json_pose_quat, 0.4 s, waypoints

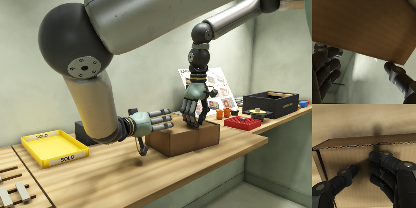R 527 -25 95, 1 0 -100, 5 100 0, 17, tips 0 -19 145, 23 17 146, 0 17 147, -23 16 146. L 580 117 105, 30 -95 -11, 88 32 -34, 75, tips 0 44 145, 23 -48 146, 0 -49 147, -23 -48 146. Base. Camera -64 597 321, 79 -58 -19, -59 -81 0
{"right": {"position": [0.527, -0.025, 0.095], "rotation": [0.006, 0.025, 1.000, 0.000], "gripper": 0.017, "thumb": [0.000, -0.019, 0.145], "index": [0.023, 0.017, 0.146], "middle": [0.000, 0.017, 0.147], "ring": [-0.023, 0.016, 0.146]}, "left": {"position": [0.580, 0.117, 0.105], "rotation": [0.461, 0.327, 0.669, -0.483], "gripper": 0.075, "thumb": [0.000, 0.044, 0.145], "index": [0.023, -0.048, 0.146], "middle": [0.000, -0.049, 0.147], "ring": [-0.023, -0.048, 0.146]}, "base": [0.000, 0.000, 0.000]}

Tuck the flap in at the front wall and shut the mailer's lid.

{"right": {"position": [0.529, -0.032, 0.110], "rotation": [0.002, 0.025, 1.000, -0.002], "gripper": 0.021, "thumb": [0.000, -0.021, 0.145], "index": [0.023, 0.018, 0.146], "middle": [0.000, 0.019, 0.147], "ring": [-0.023, 0.019, 0.147]}, "left": {"position": [0.580, 0.140, 0.115], "rotation": [0.450, 0.268, 0.691, -0.499], "gripper": 0.066, "thumb": [0.000, 0.041, 0.145], "index": [0.023, -0.039, 0.146], "middle": [0.000, -0.040, 0.147], "ring": [-0.023, -0.039, 0.146]}}
